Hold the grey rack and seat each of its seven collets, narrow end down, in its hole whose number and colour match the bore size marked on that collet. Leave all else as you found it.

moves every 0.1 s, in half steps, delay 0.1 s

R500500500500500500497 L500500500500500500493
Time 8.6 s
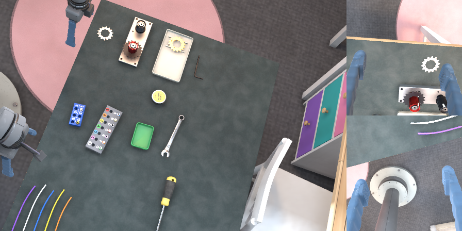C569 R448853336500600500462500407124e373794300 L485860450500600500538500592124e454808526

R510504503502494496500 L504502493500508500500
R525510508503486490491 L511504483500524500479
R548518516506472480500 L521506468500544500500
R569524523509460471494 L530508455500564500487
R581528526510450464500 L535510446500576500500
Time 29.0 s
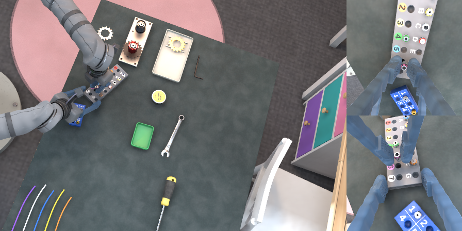C569 R497891400551567554573500432059e384840342 L502885407501600500572500431010e450826472

hold
hold
L498506499
L498514499
L498518499
L500518500
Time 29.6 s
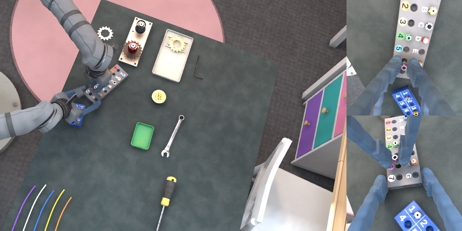C569 R497891400551567554573500432059e384840342 L501887407500600500572500431010e450826472

L500516500
L500516500
L500512500
L500508500498500499505
hold
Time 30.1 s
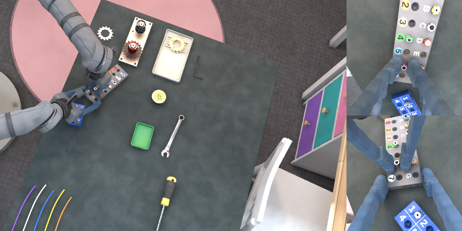C569 R497891400551567554573500432059e384840342 L501890406500600500572501431010e449827472

hold
hold
hold
hold
hold
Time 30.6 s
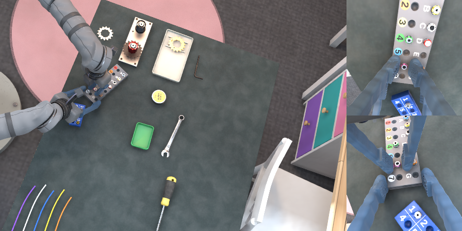C569 R497891400551567554573500432059e384840342 L501891407500600500572500431015e449828472

hold
L500490500
L503480499
L514478503500504500500
L529486506500510500500
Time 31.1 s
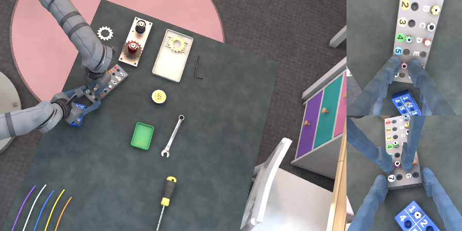C569 R497891400551567554573500432059e384840342 L501889407500600500572500431016e450827472

L544494511502518501500
L554498513500522500500
L552500513500522500500
L544504511500518500500
L526504507
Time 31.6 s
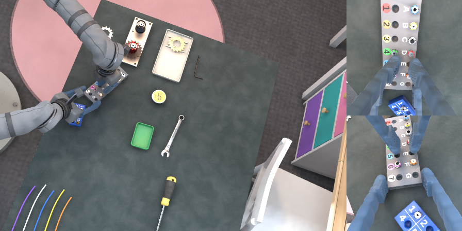C569 R497891400551567554573500432059e384840342 L511888409499600500562500422016e453820468

L512502502
hold
L501498498499500497500
hold
hold
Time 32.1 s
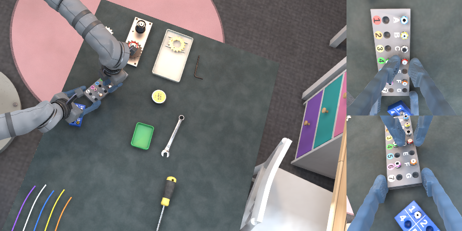C569 R497891400551567554573500432059e384840342 L514888409500600500560500420016e453819467

hold
L500508500
L500516500
L500518500
L500514500
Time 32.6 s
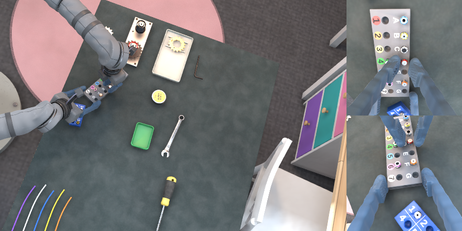C569 R497891400551567554573500432059e384840342 L514889409500600500560500420016e453819467

L500508500
L500506500
hold
hold
L500502500500500500494
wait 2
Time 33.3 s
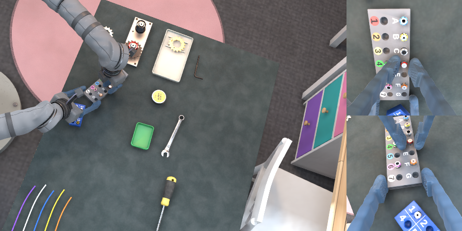C569 R497891400551567554573500432059e384840342 L514891409500600500560500420016e453819466

hold
hold
hold
hold
hold
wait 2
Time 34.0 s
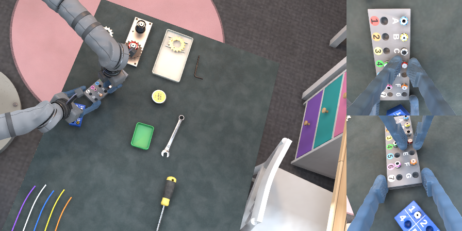C569 R497891400551567554573500432059e384840342 L514891409500600500560500420010e453820466

L500498500
L500494500
L500490500
L500486500
L500480500
L501474503
L508478520500496500500
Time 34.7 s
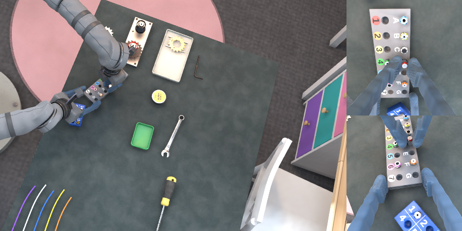C569 R497891400551567554573500432059e384840342 L514888409500600500560500420010e453819467

L515484540500490500500
L523494564500486500500
L527498577499484502500
L527502575501484503500
L524502562502486501500
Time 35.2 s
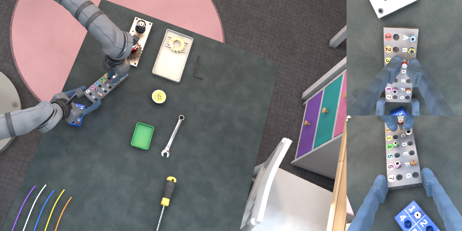C569 R497891400551567554573500432059e384840342 L518885421500600500566500425010e455820477

L513502536
hold
hold
hold
L503508499
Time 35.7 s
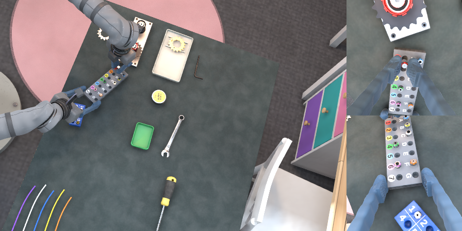C569 R497891400551567554573500432059e384840342 L520886427500600500570500428010e455820479

L503514499
L503518499
L500516500
L500516500
L498516499498500499500
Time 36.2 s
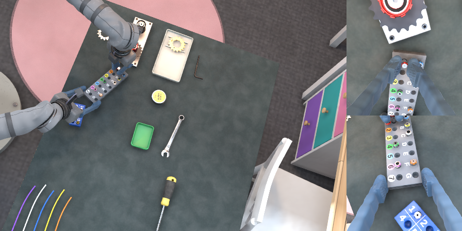C569 R497891400551567554573500432059e384840342 L521889427500600501570501428010e455820478

L499512502
L499508502500500500505
L500502500500500500500
L500502500
hold
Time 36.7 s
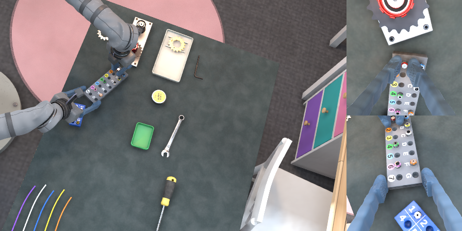C569 R497891400551567554573500432059e384840342 L520891427500600500570500428011e455821478

hold
L500500500
hold
hold
L500490500
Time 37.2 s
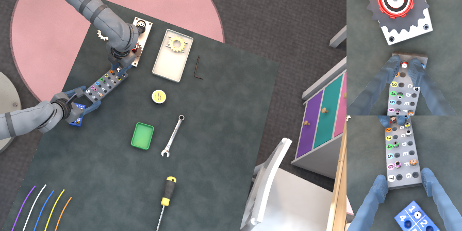C569 R497891400551567554573500432059e384840342 L520891427500600500570500428015e455821478

L501480498
L512478490500502500500
L521484482500504500500
L528494476500506500500
L528502476500508500500
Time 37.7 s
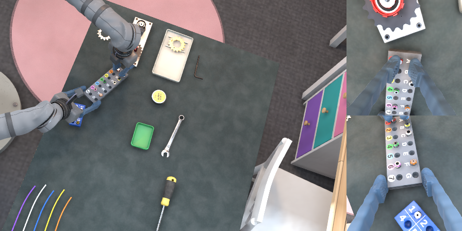C569 R497891400551567554573500432059e384840342 L523887425500600500569500427015e456819476

L520504483
hold
hold
hold
hold
L502508501
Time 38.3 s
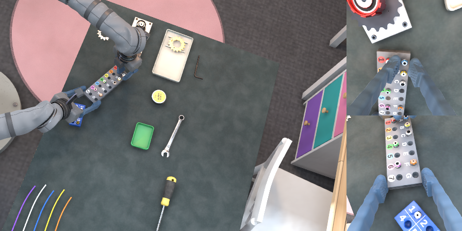C569 R497891400551567554573500432059e384840342 L526888422500600500566500425015e457813468

L502514501
L500516500
L501512498
L500508500
L500506500
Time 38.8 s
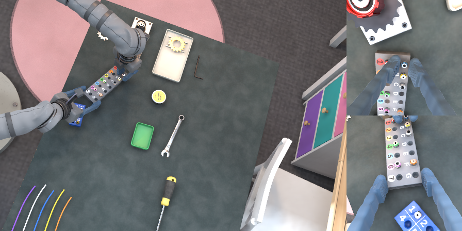C569 R497891400551567554573500432059e384840342 L526890422500600500566500425015e456813467

hold
hold
L500502500500500500494
hold
hold
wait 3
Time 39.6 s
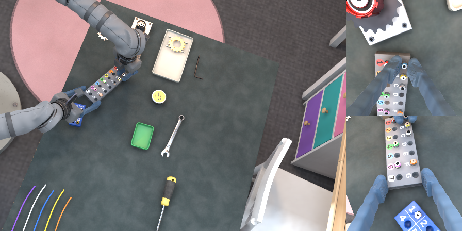C569 R497891400551567554573500432059e384840342 L526891422500600500566500425010e456813466

hold
hold
L500498500
L502494501
L502490501
L500486500
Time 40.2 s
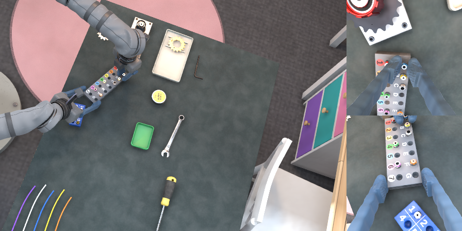C569 R497891400551567554573500432059e384840342 L526890422500600500566500425010e456813467

L500480500
L496476498
L485478490
L467486481
L449492471
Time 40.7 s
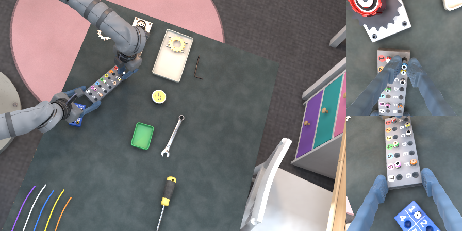C569 R497891400551567554573500432059e384840342 L525886422500600500566500425010e457814469

L435496464
L427498458e483540520
L427502458
L437504465
L449504471
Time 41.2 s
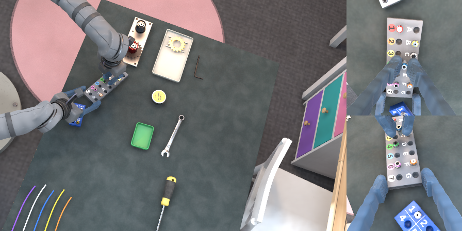C569 R497891400551567554573500432059e384840342 L512885414501600500566499425010e453823474

L470502484
L486502493
L496500498
hold
hold
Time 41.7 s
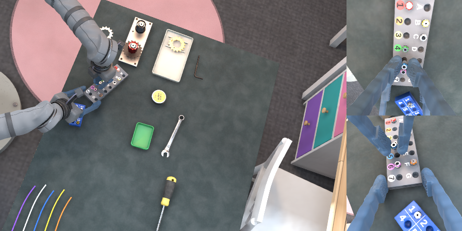C569 R497891400551567554573500432059e384840342 L505886410500600500566500425010e451825474

L500508500
L500514500
L499518502
L500516500
L500516500
L501516498
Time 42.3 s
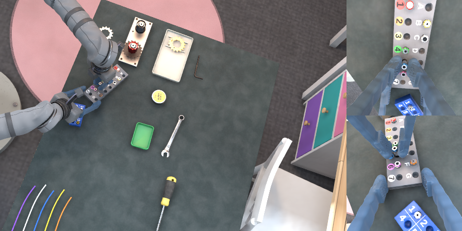C569 R497891400551567554573500432059e384840342 L505888411500600500566500425010e451826474

L500512500
L500508500500500500505
hold
hold
hold
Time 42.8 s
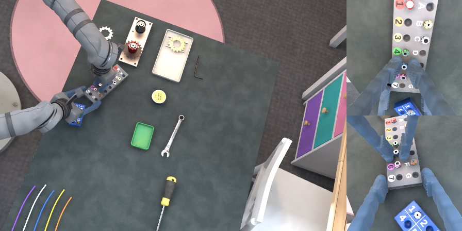C569 R497891400551567554573500432059e384840342 L505890410500600500566500425010e450826473

hold
hold
L500490500
L504480502
L520478508500506500500
L538486518500514500500
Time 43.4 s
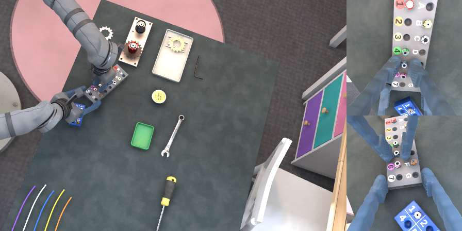C569 R497891400551567554573500432059e384840342 L505889410500600500566500425015e451826474

L561494530500522500500
L576498535500528500500
L575500534500528500500
L559502529501522498500
L535502518499514497500
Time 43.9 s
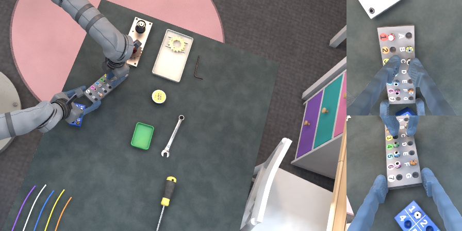C569 R497891400551567554573500432059e384840342 L518887416499600500554501416015e455818470

hold
L506502501
hold
hold
hold
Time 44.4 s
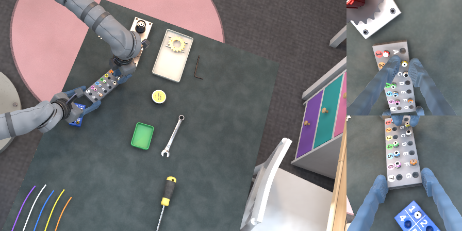C569 R497891400551567554573500432059e384840342 L522888418500600500548500413015e456815468

L501500498500510500500
L503500499500522500500
L504500500500530500500
L506502501500532500500
L506502501500534500500
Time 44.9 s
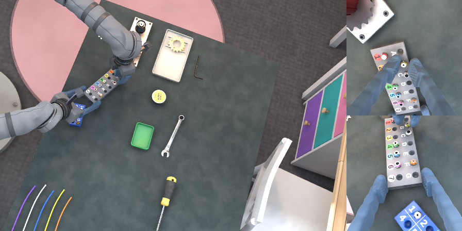C569 R497891400551567554573500432059e384840342 L523888418500600500537500407015e456814468

L504502500500532500500
L504506500500522500500
L502512501
L500514500
L500512500
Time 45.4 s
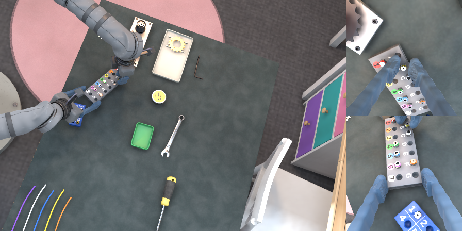C569 R497891400551567554573500432059e384840342 L524889418500600500520500402015e456813466

L500508500
L500504500
hold
L500502500500500500494
hold
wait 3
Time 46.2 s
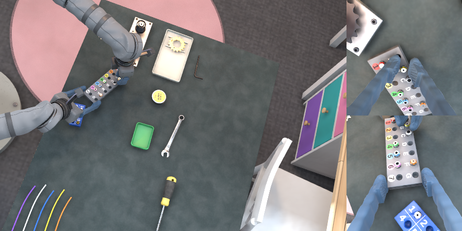C569 R497891400551567554573500432059e384840342 L524891418500600500520500402013e456813465

L500502500
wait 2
L500498500
L500494500
L500490500
L500486500
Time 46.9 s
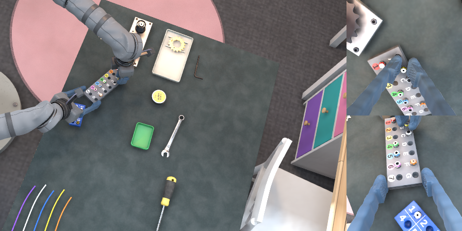C569 R497891400551567554573500432059e384840342 L524890418500600500520500402010e456813465

L500480500
L500474500500498500500
L495478502500488500500
L486486502500474500500
L475494505500458500500
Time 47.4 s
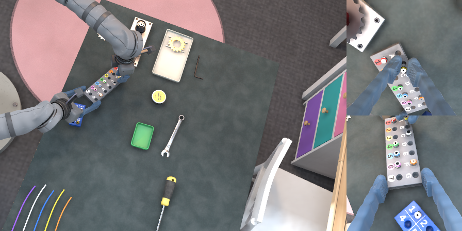C569 R497891400551567554573500432059e384840342 L524886418500600500522500403010e456813468

L468496506502446501500
L467498508502438501500
L466502505500438500500
L470504505499446502500
L476504503499458502500
